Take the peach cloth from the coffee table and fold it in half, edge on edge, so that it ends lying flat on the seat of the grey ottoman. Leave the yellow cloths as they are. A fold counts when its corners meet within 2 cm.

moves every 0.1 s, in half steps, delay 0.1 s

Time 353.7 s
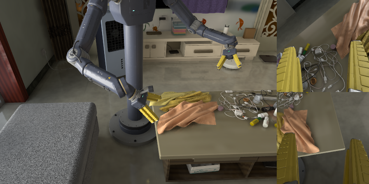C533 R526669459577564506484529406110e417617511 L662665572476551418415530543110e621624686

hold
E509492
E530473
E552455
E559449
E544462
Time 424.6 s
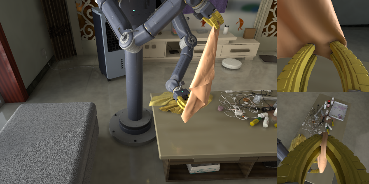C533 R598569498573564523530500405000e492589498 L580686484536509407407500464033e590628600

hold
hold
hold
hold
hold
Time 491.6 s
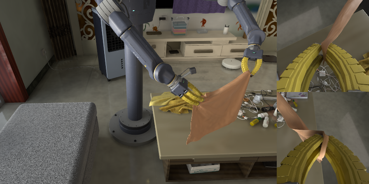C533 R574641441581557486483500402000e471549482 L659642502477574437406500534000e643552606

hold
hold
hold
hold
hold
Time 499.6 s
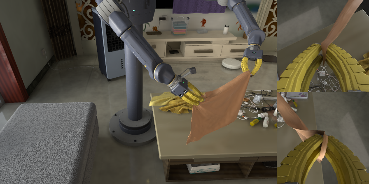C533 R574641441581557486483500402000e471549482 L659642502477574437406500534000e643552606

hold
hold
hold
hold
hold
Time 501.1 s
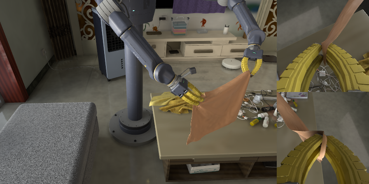C533 R574641441581557486483500402000e471549482 L659642502477574437406500534000e643552606

hold
hold
hold
hold
hold
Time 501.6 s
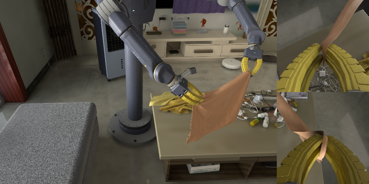C533 R574641441581557486483500402000e471549482 L659642502477574437406500534000e643552606

hold
hold
hold
hold
hold
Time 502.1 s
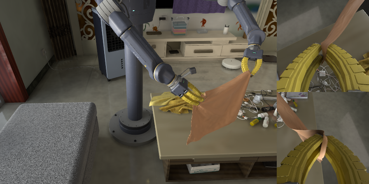C533 R574641441581557486483500402000e471549482 L659642502477574437406500534000e643552606

hold
hold
hold
hold
hold
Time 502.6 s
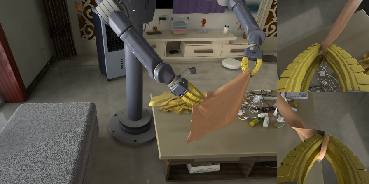C533 R574641441581557486483500402000e471549482 L659642502477574437406500534000e643552606

hold
hold
hold
hold
hold
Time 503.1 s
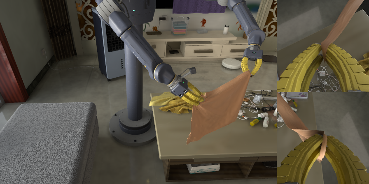C533 R574641441581557486483500402000e471549482 L659642502477574437406500534000e643552606

hold
hold
hold
hold
hold
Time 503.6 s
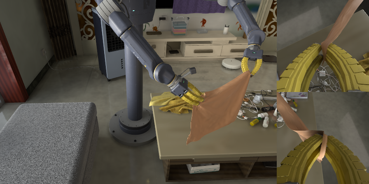C533 R574641441581557486483500402000e471549482 L659642502477574437406500534000e643552606

hold
hold
hold
hold
hold
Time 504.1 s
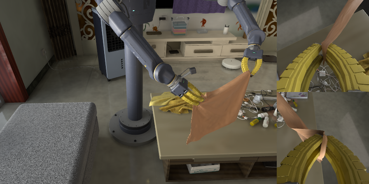C533 R574641441581557486483500402000e471549482 L659642502477574437406500534000e643552606

hold
hold
hold
hold
hold
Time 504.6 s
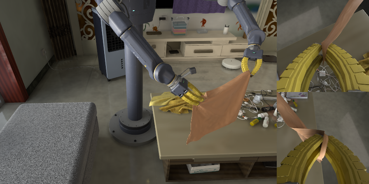C533 R574641441581557486483500402000e471549482 L659642502477574437406500534000e643552606

hold
hold
hold
hold
hold
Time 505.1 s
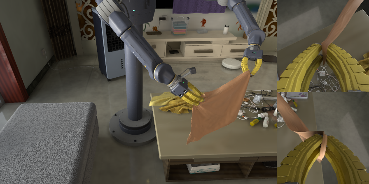C533 R574641441581557486483500402000e471549482 L659642502477574437406500534000e643552606

hold
hold
hold
hold
hold
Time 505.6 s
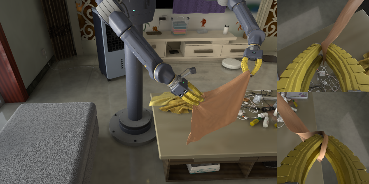C533 R574641441581557486483500402000e471549482 L659642502477574437406500534000e643552606

hold
hold
hold
hold
R512506477500506500500e509520503 L520504467493486502500e493534491
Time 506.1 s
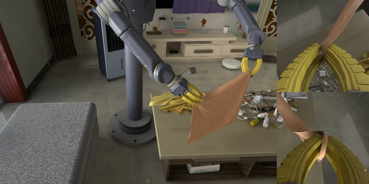C533 R574641441581557486483500402000e471549482 L659642502477574437406500534000e643552606

R524512456499512497500e519540507 L542508436484472503500
R525522454499516497500e521548507 L545520433482470504500
R518528466499514497500e516554508 L536526447484474503500
R505548485e507562509 L518548474489486500500
R494568506500498500500e497566509 L499564502496500501500
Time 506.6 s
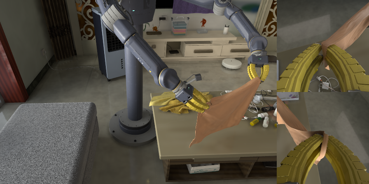C533 R579647433580556478473500404000e476558484 L668646488489565425401500514000e637566600

R479568531497492501500e471560504 L483562530499510497500
R466556547493490502500e444548497 L468550548498516493500
R454540564492488504500e415542493 L456538565499520491500
R448526575490486503500e399540496 L447526577501522492500
R445522578490484503500e397542502 L444520580501524492500
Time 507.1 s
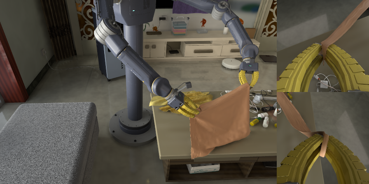C533 R571662444580557482481495402000e465573484 L660661500483565426404505527000e639575607

R444526580490482503500 L443524582501526490500
R448532575490484503500 L447534579500524489500
R450542574491484501500 L450540576499522491500
R453552572489484500500 L451550572498520493500
R454558569489484500500 L453554566496518492500
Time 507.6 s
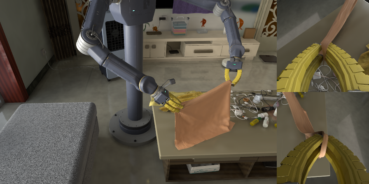C533 R556671465581558488496485401000e441586487 L645669521474567431412514546000e648574626

R455560567489484500500 L453558566496516492500
R456560565489484500500 L456558565496516492500
R456562563489486500500 L458556564494516492500
R458562559489486502500 L460558560493516491500
R460564558487484502500 L463560557491518488500
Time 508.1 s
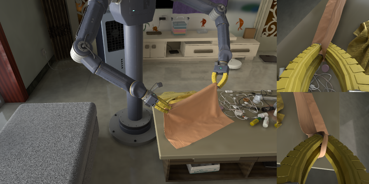C533 R543688482582558493510474404000e428601497 L633685538470567432422523558000e648586641

R462564552485484501500 L462560552491518488500
R465564549485486501500 L465558549491516490500
R469562546485486501500 L469558546491514490500
R471560541487490500500 L473554539493512491500e477546530
R475558536489494500500e481552555 L475550534494508492500
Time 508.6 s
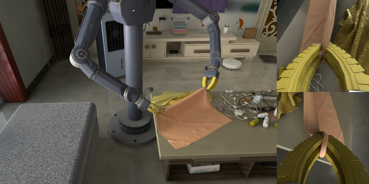C533 R534705496582558496523461411000e421614508 L623701552466565432435536567000e642602653

R478556532491494501500e485550554 L479548529496506492500
R478558532491494501500e491550556 L481548529496506492500
R476560532491494501500e490548558 L482544527496506492500
R480550527491494501500 L482542526496506494500
R488530517494496500500 L490526516497504497500
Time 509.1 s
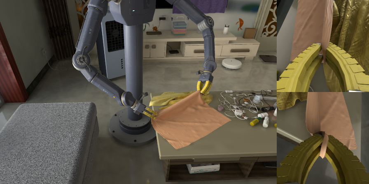C533 R528720504582558497528455415000e417627522 L617714559466565432442543569000e635612659

hold
R500500500
R500500500
hold
L500500500
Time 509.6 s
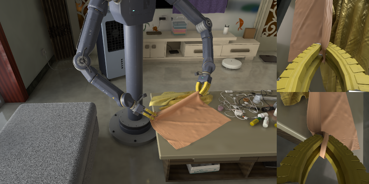C533 R527722506582557496529453417000e417631526 L617716561466564431443544569000e633615660

hold
hold
hold
hold
hold
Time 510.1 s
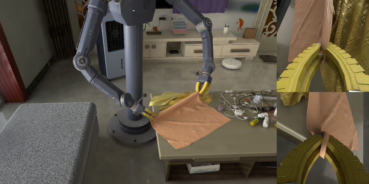C533 R527722506582557496529453417000e417631526 L617716561466564431443544569000e633615660

hold
hold
hold
hold
hold
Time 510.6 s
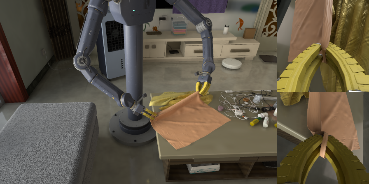C533 R527722506582557496529453417000e417631526 L617716561466564431443544569000e633615660

hold
hold
hold
hold
hold
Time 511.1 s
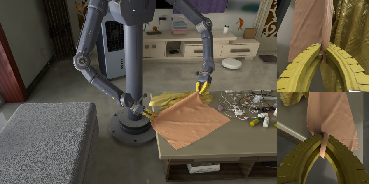C533 R527722506582557496529453417000e417631526 L617716561466564431443544569000e633615660

hold
hold
hold
hold
hold
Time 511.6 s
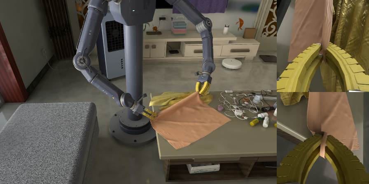C533 R527722506582557496529453417000e417631526 L617716561466564431443544569000e633615660

hold
hold
hold
hold
hold
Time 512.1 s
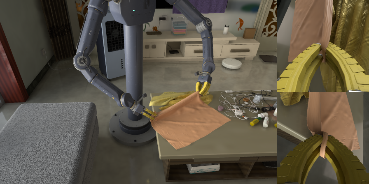C533 R527722506582557496529453417000e417631526 L617716561466564431443544569000e633615660

hold
hold
hold
hold
hold
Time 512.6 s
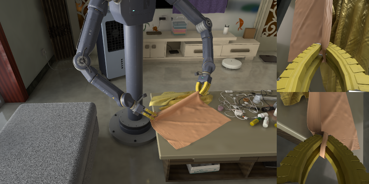C533 R527722506582557496529453417000e417631526 L617716561466564431443544569000e633615660

hold
hold
hold
hold
hold
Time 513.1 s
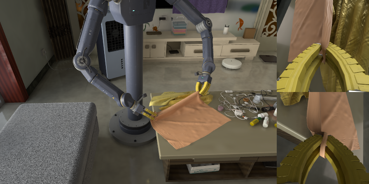C533 R527722506582557496529453417000e417631526 L617716561466564431443544569000e633615660

hold
hold
hold
hold
hold
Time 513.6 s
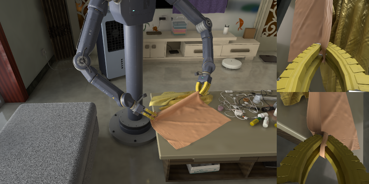C533 R527722506582557496529453417000e417631526 L617716561466564431443544569000e633615660

R517464476506506500500 L517468476504494506500
R535428451515514499500 L534436453509486512500
R543412439517516500500 L542422441510484514500
R539412444517514500500 L537424443510484514500
R539414444520514498500 L539424444510484514500
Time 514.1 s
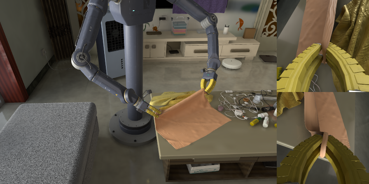C533 R534707496582557494521462410000e419621514 L623703551467565432433535566000e639606654

R542414443518514498500 L540424442510484514500
R544414441517514500500 L540424440511484512500
R543418439515514499500 L540426440509484512500
R544420437513514498500 L541426438507484511500e514434448
R544422437511514498500 L544426437505484510500e510438448
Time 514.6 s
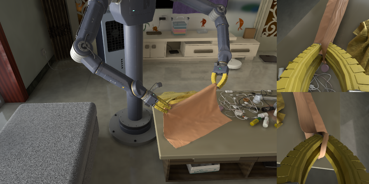C533 R545684480581557492507476403000e428601496 L634682535470567432420521556000e647587641

R544424435511514500500 L544428435503484510500e507442450
R544424435511514500500 L544428435503482510500e503444450
R547422434511514500500 L546428436504482508500
R547424434511514500500 L544428435504482508500
R546428431511514500500 L545434433504482508500
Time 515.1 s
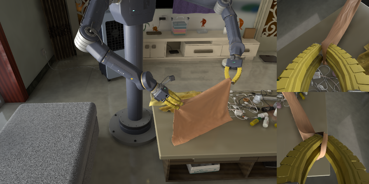C533 R558663462581558487494487401000e440581486 L647662518475567430410512543000e649571627

R548436432511514498500 L548440432504482508500
R552450425510516497500 L550454424501478509500
R553466421508518496500 L553468421499474508500
R556478420506518496500 L554482419497472508500
R552492425506518496500 L552492425497474508500
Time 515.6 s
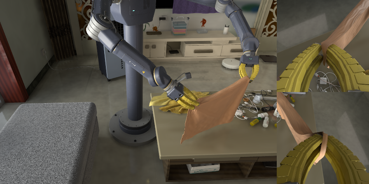C533 R572649442580557481479497402000e457567482 L661649498484566427403503524000e644564611

R536520447 L538522448498484506500
R518548474502502501500e548542519 L517546476497496501500
R493558508497494501500e510546514 L492556512499508496500
R475552536493490502500e469540504 L476550538500518494500
R456542559490488503500 L461536561499524491500
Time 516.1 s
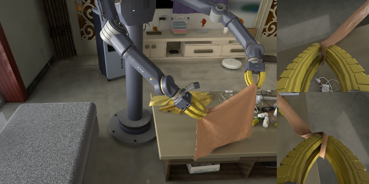C533 R577658435580557480477498403000e472574486 L666657491486565426402501520000e633577598

R449532571490484505500 L450528574500526489500
R450526576490482505500 L447524579500526489500e547478572
R450530574490482503500 L445528578500528489500
R451540572489482502500 L448538575500524489500
R452546568489484502500 L451546572499520491500
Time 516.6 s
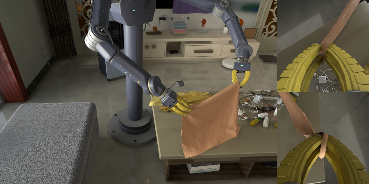C533 R564667454580558486491488401000e453580485 L652665510476567430410511542000e644574616

R455554567491486501500 L453552566496518492500
R456558565491486501500 L454554564496516492500
R456558563489484500500 L456554565496516492500
R456558563489484500500 L458556566496516492500
R457560561489486500500 L459556562494516492500
